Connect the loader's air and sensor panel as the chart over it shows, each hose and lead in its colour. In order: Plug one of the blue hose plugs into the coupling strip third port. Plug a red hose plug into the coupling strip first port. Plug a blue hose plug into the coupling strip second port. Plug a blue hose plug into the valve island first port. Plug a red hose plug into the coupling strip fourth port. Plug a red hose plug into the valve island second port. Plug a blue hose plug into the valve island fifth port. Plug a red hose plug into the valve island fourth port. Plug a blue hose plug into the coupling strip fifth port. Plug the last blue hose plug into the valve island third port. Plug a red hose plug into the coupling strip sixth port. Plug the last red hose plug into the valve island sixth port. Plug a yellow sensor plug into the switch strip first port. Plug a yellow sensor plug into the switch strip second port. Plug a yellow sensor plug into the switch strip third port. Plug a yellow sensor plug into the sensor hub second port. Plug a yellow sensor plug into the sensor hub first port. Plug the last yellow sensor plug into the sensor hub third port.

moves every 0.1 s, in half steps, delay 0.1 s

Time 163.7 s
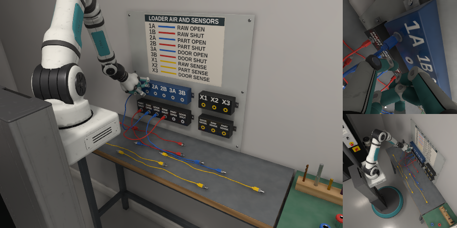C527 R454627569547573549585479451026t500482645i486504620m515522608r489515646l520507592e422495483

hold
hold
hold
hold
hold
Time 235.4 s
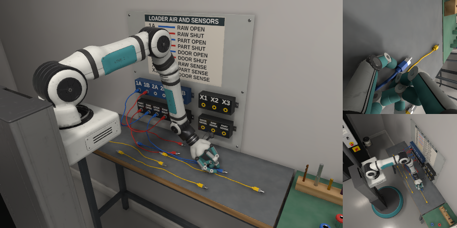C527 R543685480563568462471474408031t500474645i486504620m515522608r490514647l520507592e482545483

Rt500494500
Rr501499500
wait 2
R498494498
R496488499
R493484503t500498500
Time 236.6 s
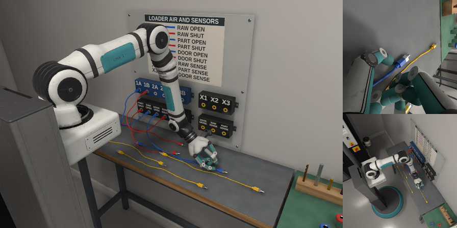C527 R541682481563568462471474408033t500469645i486504620m515522608r490513647l520507592e480542484

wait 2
Rt500487500r501499500
Rt500493499
Rt500525492
Rt500528492
Rt500524491
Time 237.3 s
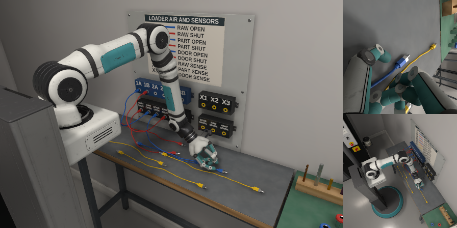C527 R541682481563568462471474408027t500478641i486504620m515522608r491512647l520507592e480542484

Rt500508499
Rt500502503
Rt500499505
hold
Rt500501499
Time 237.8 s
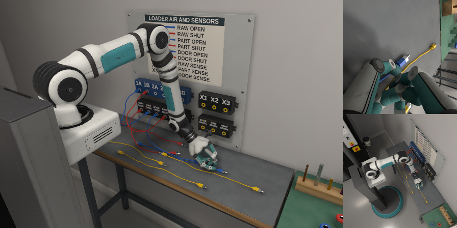C527 R541682481563568462471474408018t500490641i486504620m515522608r491512647l520507592e480542484

hold
hold
hold
Rt500500499
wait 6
Rt500500501
hold
hold
Rt500499501
hold
Rt500499501
hold
Rt500499501
Rt500499501
Rt500499501
Rt500495502r498503500
hold
Rt500496502
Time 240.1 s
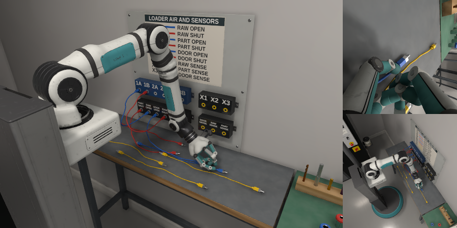C527 R541682481563568462471474408023t500486642i486504620m515522608r490513647l520507592e480542484

Rt500497501
Rt500498502
Rt500498502
hold
Rt500499501
hold
hold
Rt500504500r503497500
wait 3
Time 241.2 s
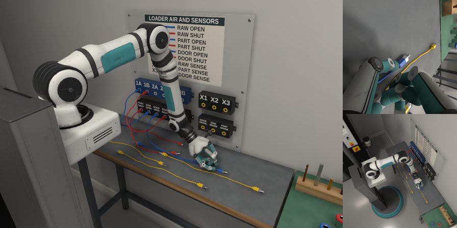C527 R541682481563568462471474408022t500485646i486504620m515522608r491512647l520507592e480542484

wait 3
Rt500501499
hold
hold
R505504495502500500500
R511510492504500499500
R511512492
R507512493
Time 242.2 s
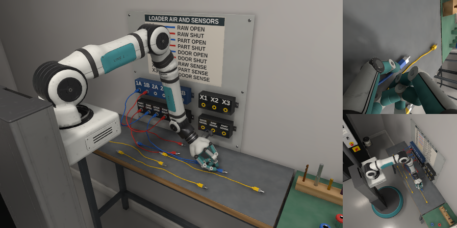C527 R543684480563568463471476407020t500487645i486504620m515522608r492512647l520507592e482543483

R507508495
R505502497
hold
hold
Rt500508500r504493498
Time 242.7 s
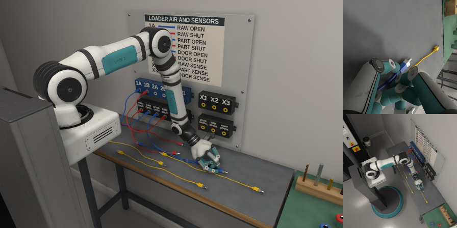C527 R544685480563568463471476407020t500487645i486504620m515522608r492512647l520507592e482545482

R500498498
Rt500507500r505493498
Rt500510496r505492497
Rt500515491r505491497
Rt500515490r506488494
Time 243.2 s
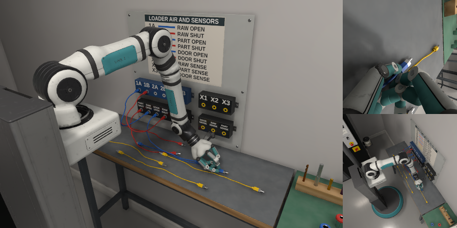C527 R544685480563568463471476407014t500495646i486504620m515522608r494511649l520507592e482545482

Rt500512492r507484491
Rt500508494r506483490
Rt500504496
hold
hold
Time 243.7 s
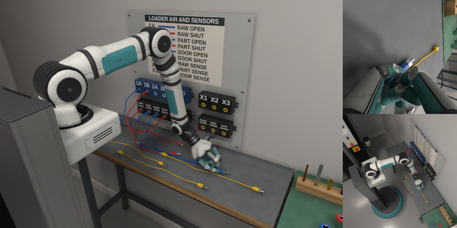C527 R544685480563568463471476407012t500495644i486504620m515522608r495509648l520507592e483545482

hold
R500490498
R501482496
R502474488502506500500
R501470478502512500500
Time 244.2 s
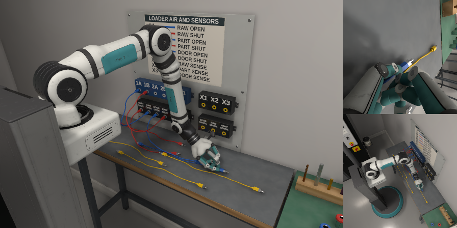C527 R544682479562569462470476408012t500494645i486504620m515522608r496507648l520507592e483541481

R498476461502520500500
R495486449502528502500
R494492443502532502500
R497492441502532500500
R501494441502524500500
